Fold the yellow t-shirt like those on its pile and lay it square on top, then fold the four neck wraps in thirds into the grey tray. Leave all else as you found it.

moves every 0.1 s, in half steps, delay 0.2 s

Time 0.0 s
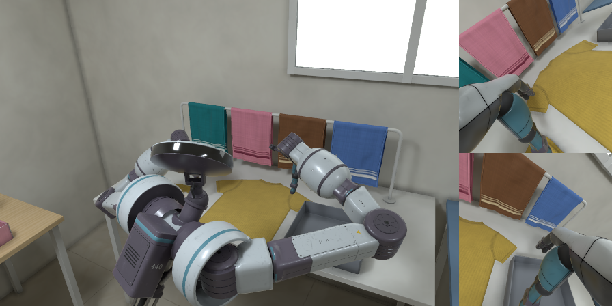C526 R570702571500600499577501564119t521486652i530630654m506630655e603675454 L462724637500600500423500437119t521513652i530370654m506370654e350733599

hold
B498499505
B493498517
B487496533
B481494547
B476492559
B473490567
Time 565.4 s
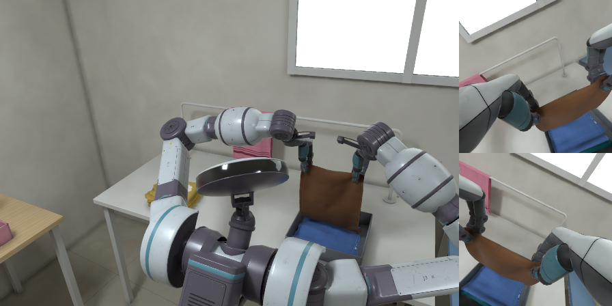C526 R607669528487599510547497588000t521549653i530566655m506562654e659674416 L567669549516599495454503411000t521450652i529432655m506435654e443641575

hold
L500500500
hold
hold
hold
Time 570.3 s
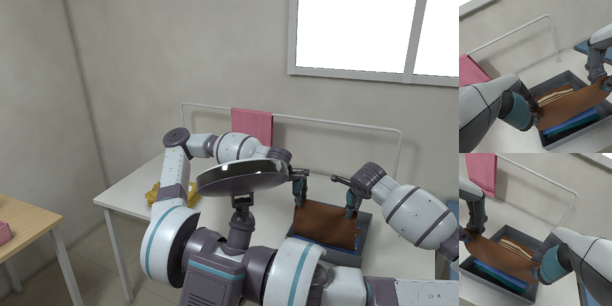C526 R600699513485599506547502588000t521549653i530566655m506562654e658683396 L560699535513599492454499411000t521450652i529432655m506435654e442653578

R494502492498500500500 L496502492498500502500
R496504494 L498502492
R498504496498500502500 L500504496498500502500
R502506502 L502506502
R506508508 L503508510
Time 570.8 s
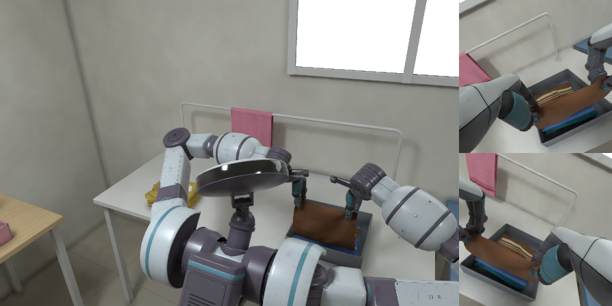C526 R599699512485599505547503588000t521549653i530566655m506562654e658683395 L559699533513599490454497411000t521450652i529432655m506435654e443653578

R507510514498500500500e502496508 L507510514498500500500
R509510519e501498514 L509510519
R511508521498500500500 L511510521498500500500
R511512519498500502500 L511510521
R511514519 L509514519498500502500
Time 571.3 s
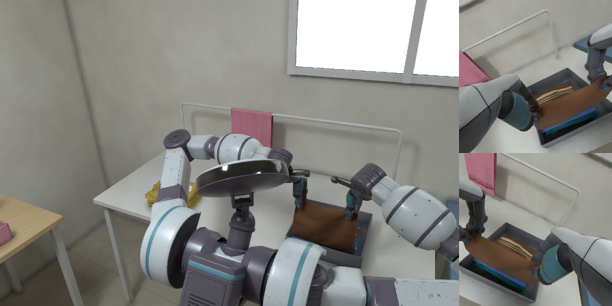C526 R600701513484599504547504588000t521549653i530566655m506562654e658683397 L560701535512599489454495411000t521450652i529432655m506435654e443656579

R511514519 L509514519
R511516519498500500500 L511516521e496504502
R511518521 L511518521498500500500e498510502
R511520521498500502500 L511520521e502516502
R511522521 L511522521498500500500e502516502
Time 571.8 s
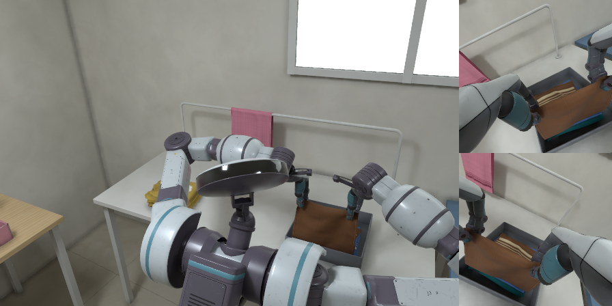C526 R603705519483599502547506588000t521549653i530566655m506562654e658685400 L563705541511599487454493412000t521450652i529432655m506435654e443658579

R511520523 L511520521498500500500
R511520521498500500500 L511522521498500502500
R511522521 L511522523
R513524521498500502500 L511522523498500500500
R513522521 L511522521498500500500
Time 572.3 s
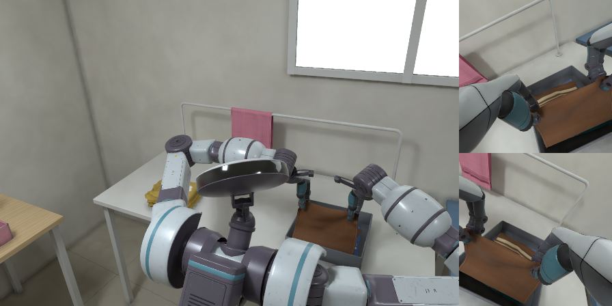C526 R606711525482598500546509588000t521549653i530566655m506562654e659687404 L566710546510598485454491412000t521450652i529432655m506435654e443662580

R511518521 L511520521
R509520521498500500500 L511520519498500500500
R509520519 L511520519
R511520521 L511522521
R513520521500500502500 L509520521498500502500e504506500
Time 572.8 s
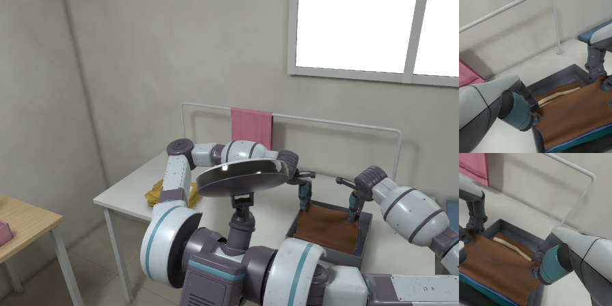C526 R609717530481598498546511588000t521549653i530566655m506562654e659690408 L569716552509598483454489412000t521450652i529432655m506435654e443667581

R511522519498500502500e499502512 L509520521e504504500
R511520519 L511520521
R509518521 L511520519498500500500
R511522521498500500500 L511520521
R511522521 L511522521
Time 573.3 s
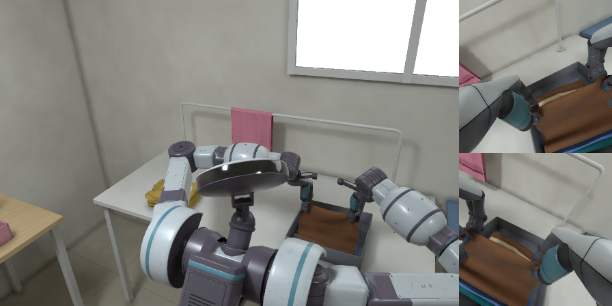C526 R612722536480598496546513588000t521549653i530566655m506562654e659692412 L572722557508598482454487412000t521450652i529432655m506435654e444670581

R511520519498500502500 L511522521500500500500
R511520519 L509520519498500500500
R511520519 L509520519498500502500
R511520521500500500500 L511520521
R511520521 L511520519e506504500
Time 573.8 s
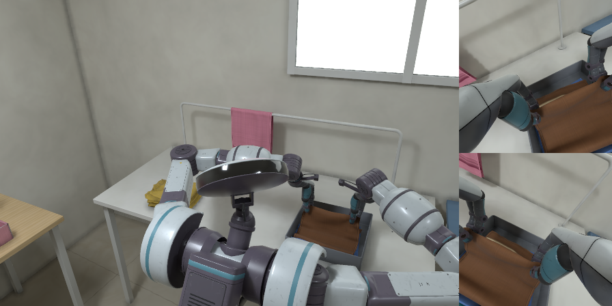C526 R615728541479598494546515588000t521549653i530566655m506562654e658695416 L575727562508598480454485413000t521450652i529432655m506435654e445674581

R511520521498502500500 L511520521
R511520519 L509518521498500500500
R509520519500500500500 L509520521
R509522521 L511520521
R511520521e497502516 L511522519
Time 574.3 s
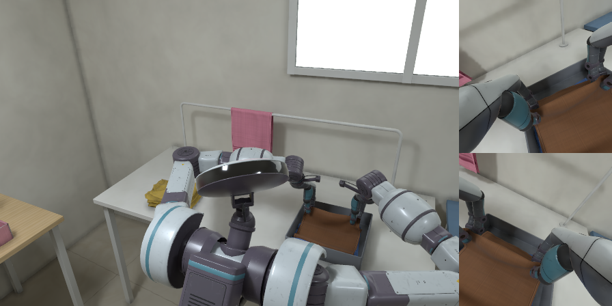C526 R618733546479598493546516587000t521549653i530566655m506562654e658697420 L577733568506597479454484413000t521450652i529432655m506435654e447676581

R511520519500500500500 L511520519
R511518519 L509520519
R509520519 L509520519
R509516517500500500500 L509516517
R507514512 L507512512498500500500
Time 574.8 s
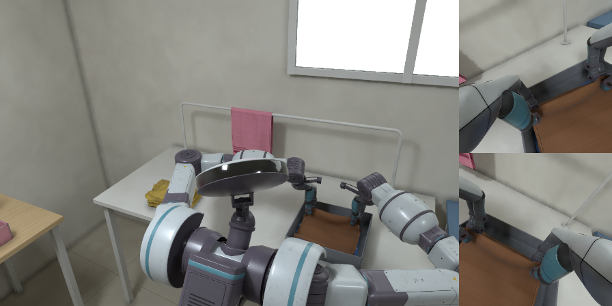C526 R620739552479597493546516587000t521549653i530566655m506562654e657699424 L580738573506597478454483413000t521450652i529432655m506435654e449679581

R506508506 L504506508
hold
R498498500
hold
hold
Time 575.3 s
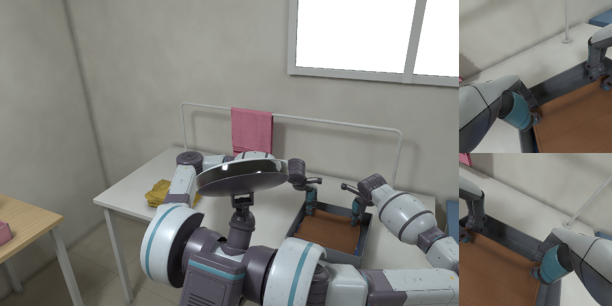C526 R622742555479597493546517587000t521549653i530566655m506562654e657701426 L582741576506597477454482413000t521450652i529432655m506435654e450681581

hold
R502504502 L502504502
R504506504498500502500 L502506504
R502504504 L502504504
R500500502500500500500
hold
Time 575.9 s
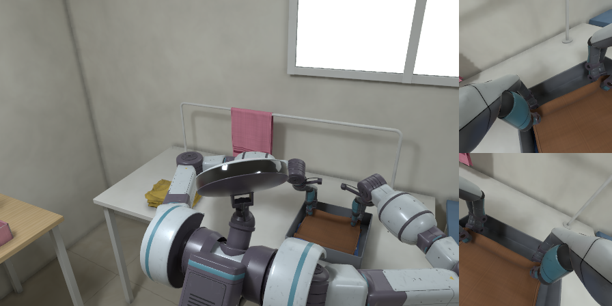C526 R622742555478597492546517587000t521549653i530566655m506562654e657701426 L582742576506597477454483413000t521450652i529432655m506435654e450682581

R500500500
hold
Rt501509497
R500500500t501504498i499497498m500501499 L500500500502500500500t501497499i500502499m500498500
R500498500504500498500t500495500i500507500m500510500 L500500500504500498500t500506500i500495499m500491500
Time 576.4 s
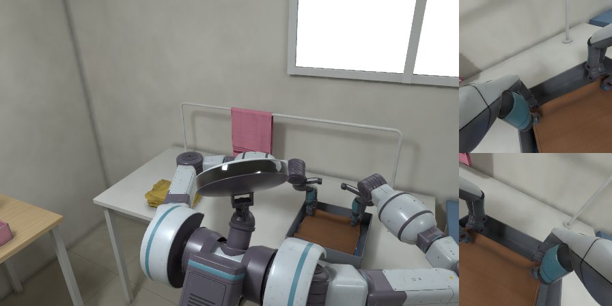C526 R622742555478597492546517587000t521549653i530566655m506562654e657701426 L582742577506597477454483413000t521450652i529432655m506435654e450682581

R500498498506500496500t500489501i500512500m500512500 L500498498504500498500t500513501i500490500m500487501
R500498498506500496500t500487501i500513500m500513500 L500498498504500498500t500514501i500489500m500489501e500492500
R500498500504500496500t500492500i500508500m500509500 L500498500506500496500t500509501i500493501
R500498500504500498500t500497500 L500498500506500496500t500503500
R500498500508500496500 L500500500508500496500
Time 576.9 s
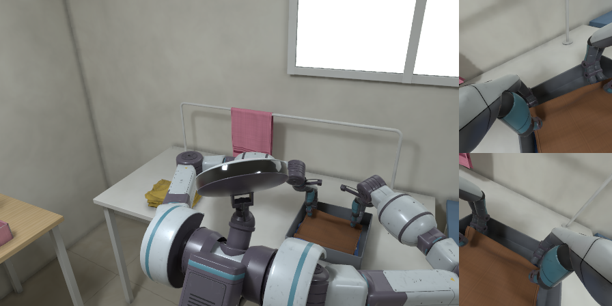C526 R622742555480598496546513588019t521538653i530578654m506576654e657701425 L582742576508598481454486412020t521462653i529422654m506422654e450681582

R500498500510500495500 L500500500510500495500
R500500500512500495500 L500500500512500495500
R502500502512500493500 L500498502512500495500
R502500502512500493500 L502498502512500493500
R502498502512500495500 L502500502510500493500
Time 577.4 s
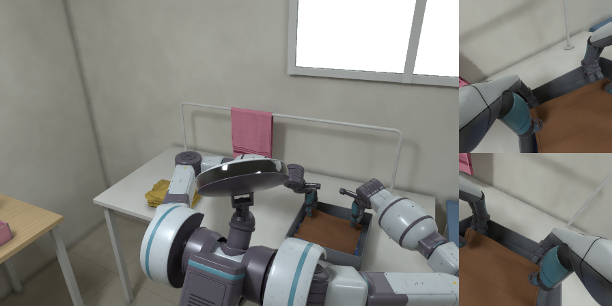C526 R622742556484599503546505588023t521536653i530580654m506580654e657702422 L582741577512599489453495412022t521463653i529420655m506421654e448681582

R500496502510500497500 L502498502508500494500
R498494500506500496500 L500494500506500496500
R500490500e502490498 L500490500e500488500
R500484500 L500484502
R500476500498500502500 L500476502498500502500
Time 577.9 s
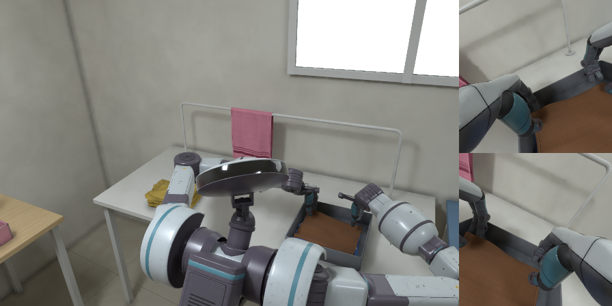C526 R623741557489599512546494588023t521536653i530580654m506580654e657703418 L583741578517599497453506412022t521463653i529420655m506421654e447682582

R500474500 L500474500
R502470500496500502500 L500470500498500502500
R502470500496500502500 L500468500496500502500
R500468502494500504500 L500468502494500504500
R500470502492500506500 L502470502492500506500e508474498
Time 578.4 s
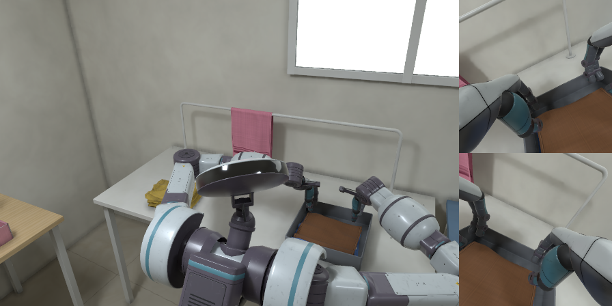C526 R623734557488599511547496588023t521536653i530580654m506580654e657700419 L583733578516599496453504412022t521463653i529420655m506421654e447678582

R500468504490500505500 L502468502490500505500
R502468504490500505500 L502466504490500505500
R502466504490500505500 L502466502490500505500
R502462504490500505500 L502464504490500505500
R502462504488500505500e498478530 L504462504490500505500
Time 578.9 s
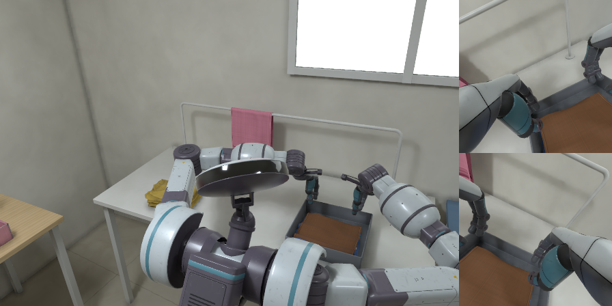C526 R623725557483599503547506588023t521536653i530580654m506580654e657697424 L583725578511599488454494412022t521463653i529420655m506421654e448673581

R504462504488500505500e498474530 L504460504490500505500
R502460504490500505500 L502460504490500505500
R504458504490500505500 L502460506490500505500
R504456506490500505500 L504456506490500505500e512476497
R502458506490500505500e496478532 L504456504490500505500e514474493
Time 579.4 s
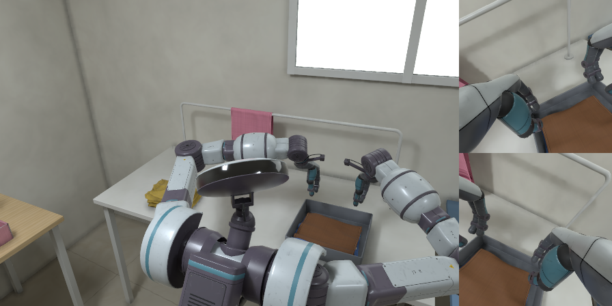C526 R623716557479597494546516587023t521536653i530580654m506580654e657691432 L583716579507598479454485413022t521463653i529420655m506421654e451668581

R502462504492500504500 L504460504490500505500e516476495
R502464504494500502500 L502464504492500504500
R500482502496500502500 L500482502
hold
hold
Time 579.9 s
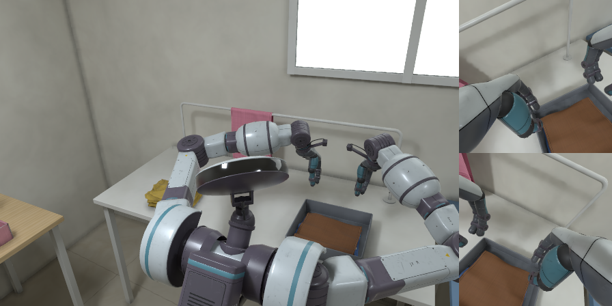C526 R624704558475596485545525586023t521536653i530580654m506580654e656685439 L584704580502595470455474414022t521463653i529420655m506421654e455662580

hold
hold
B500502500
B500506500
B500510500
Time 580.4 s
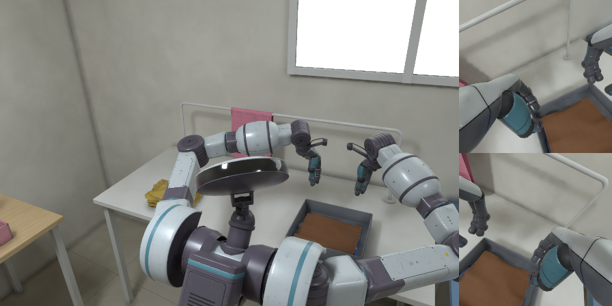C526 R624704559474595485545526585023t521536653i530580654m506580654e656685439 L584704580502595470455474414022t521463653i529420655m506421654e455662580

B500514500
B500518500
B500522500
B500526500
B500529500
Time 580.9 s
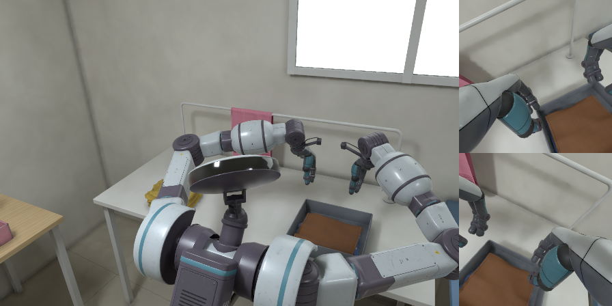C526 R618704562474595485545526586023t521536653i530580654m506580654e650685442 L578704583502595470455474414022t521463653i529420655m506421654e450662582

B500531500
B500533500
B500535500
B500536500
B500537500
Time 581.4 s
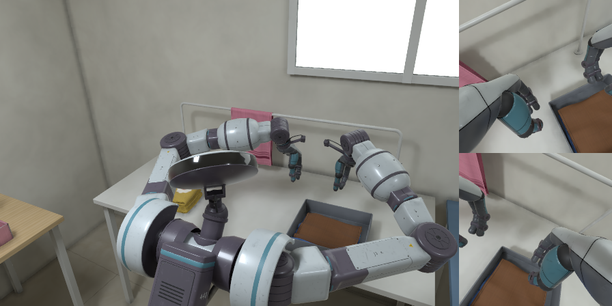C526 R603704570474595485545526586023t521536653i530580654m506580654e636685450 L563704591502595470455474414022t521463653i529420655m506421654e436662590

B500538500
B500539500
B500538500
B500537500
B500536500
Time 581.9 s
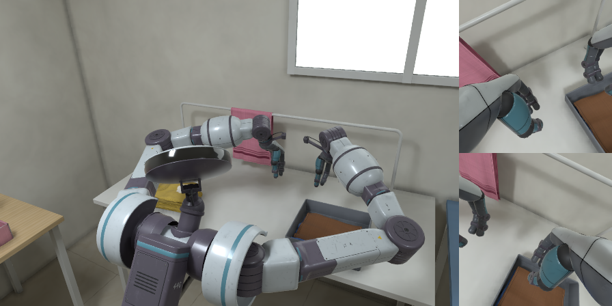C526 R585704579474595485545526585023t521536653i530580654m506580654e618685459 L545704601502595470455474414022t521463653i529420655m506421654e418662599

B500534500
B500532500
B500529500
B500526500
B500522500
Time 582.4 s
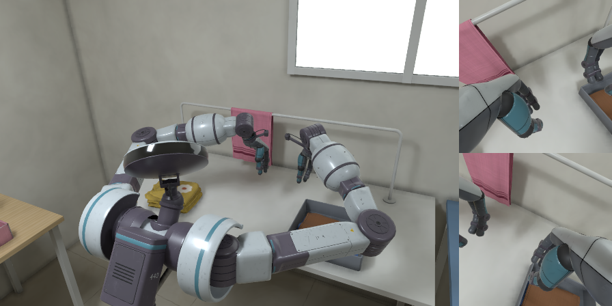C526 R568704588474595485545526585023t521536653i530580654m506580654e602685468 L528704609503595470455474414022t521463653i529420655m506421654e401662608

B500519500
B500516500
B500512500
B500507500
hold
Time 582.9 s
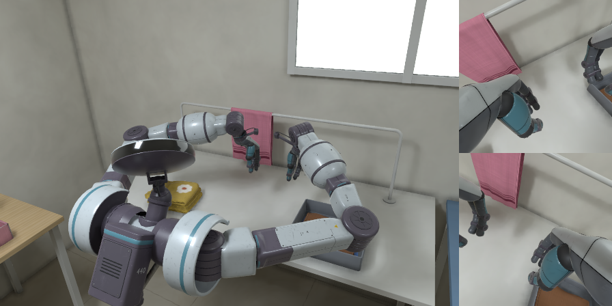C526 R559704593474595485545526585023t521536653i530580654m506580654e591685473 L519704614503595470455474414022t521463653i529420655m506421654e391662614

hold
hold
hold
hold
R498492506t500499500i500501500m500502500e499506510 L498492506t500501500m500499500
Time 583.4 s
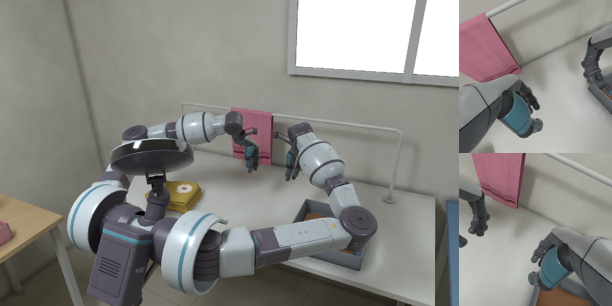C526 R558704593474595485545526585023t521536653i530580654m506580654e590685474 L518704615502595470455474414022t521463653i529420655m506421654e389662615

R495486512502500500500t500495500i500505500m500505500e499500514 L495486512502500498500t500505500i500496500m500496500
R493478520504500498500t500492500i500508500m500508500e497494518 L493478520502500496500t500508500i500493500m500492500
R492466526506500498500t500493500 L492468526504500496500t500508500i500492500m500492500
R488462531506500498500 L488462531504500496500
R488460537506500498500 L486458539506500494500
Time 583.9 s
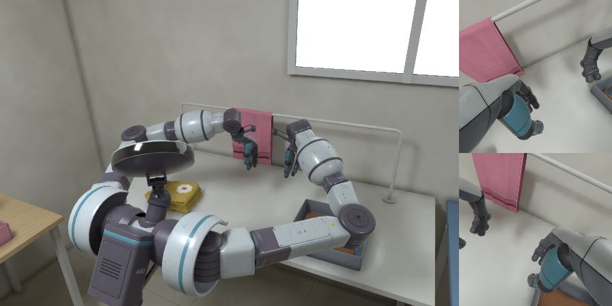C526 R557702596475596487545524586032t521532653i530584654m506584654e590685477 L517701617504596471455476414030t521467653i529417655m506417654e388662615

R485454547508500498500i500501500 L485452547506500494500
R485450551510502499500 L485450551506498494500e480480497
R485448553510502497500 L485448553506498492500e482480497
R485446555510500497500 L483448555508500492500e480482497
R485452557510500497500 L483452557508500492500
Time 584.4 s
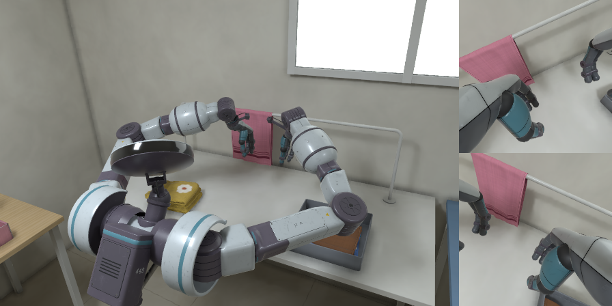C526 R554690608475597493546518587039t521528653i530588654m506588654e586680487 L514689629508597476454482413040t521472653i530412655m506411655e384659614

R484452559510500497500 L484452559508500492500
R484454559510500497500 L484454559508500494500
R482452561508500496500 L484454561506500494500
R482452561508500496500e469466552 L482452561506500496500
R482452563508500496500e467464550 L480452563506500496500
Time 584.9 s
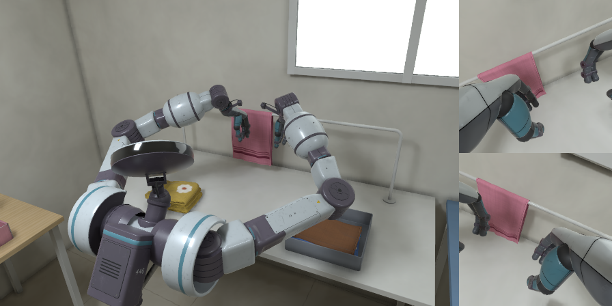C526 R549675625478598502546508588040t521528653i530588654m506588654e580674501 L509675646514598483453492412040t521472653i530412655m506411655e380655614

R482450565508502496500e463464552 L482450563506498496500
R482454565508502496500e461464554 L482454565508498496500
R482456567508500496500 L484456567508500496500
R486462567506500496500 L486462569506500496500e508486494
R488464569506500496500 L488462569506500496500
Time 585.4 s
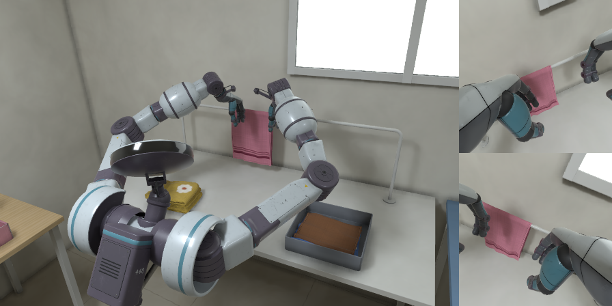C526 R545662643481598508547502588040t521528653i530588654m506588654e570664516 L505662664517598489453498412040t521472653i530412655m506411655e380651613

R490472570508500494500 L488474567508500496500
R492484570508500494500 L492486568508500496500
R496492572508500496500 L498494572508498496500
R502498574508502496500 L504500572506498496500
R506502572508502496500 L506502572506500496500e536498496
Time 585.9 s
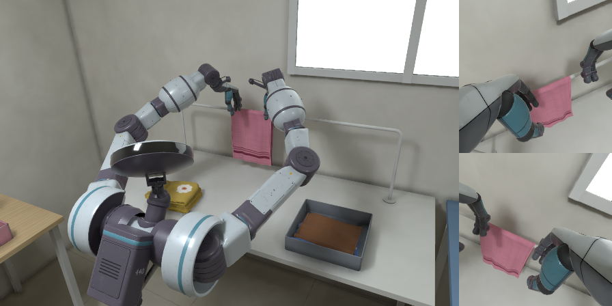C526 R542655662484598513546496589040t521528653i530588654m506588654e557657530 L502654683520598494453504412040t521472653i530412655m506411655e385649612

R508502569506500496500 L508502567506500496500
R508502563506500496500 L506498560508498496500
R507502553506502496500 L507502553
R509500545506502496500 L507502545506500498500
R510500535 L510500533
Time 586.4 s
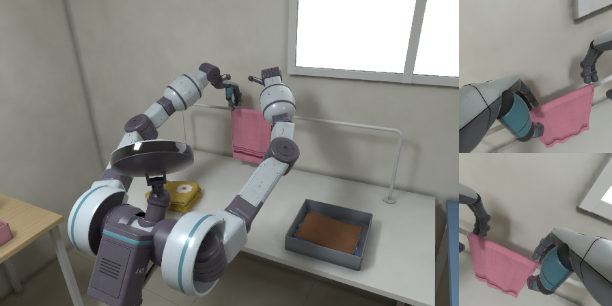C526 R543655680485597517546491588040t521528653i530588654m506588654e540653542 L503654701523597498454509412040t521472653i530412655m506411655e396648611

R507500524504500496500 L507500524
R503500514 L503500512
hold
hold
hold
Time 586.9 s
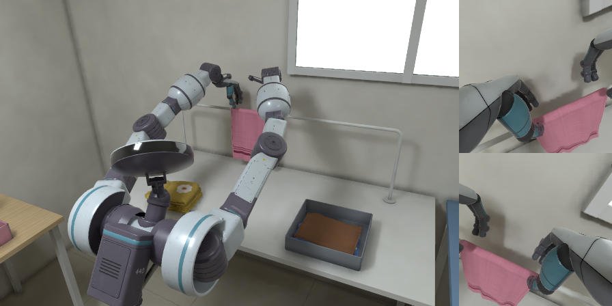C526 R545655687487597520546488588040t521528653i530588654m506588654e530650548 L505654708524597500453511412040t521472653i529412655m506411655e406648609

hold
hold
L502500500
R502502500
hold
hold
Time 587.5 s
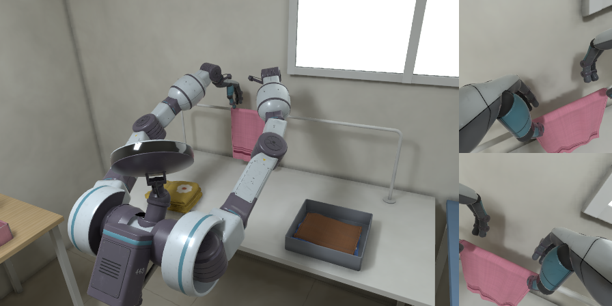C526 R545655687488597520546488588040t521528653i530588654m506588654e530650548 L505654708524597500453511412040t521472653i529412655m506411655e406648609

hold
R498506500 L500506500
R496516502498500502500 L498516502
R496524504496500502500 L496524504498500502500
R494528506496500502500 L494528506496500502500
R494528506496500502500 L494530506496500502500
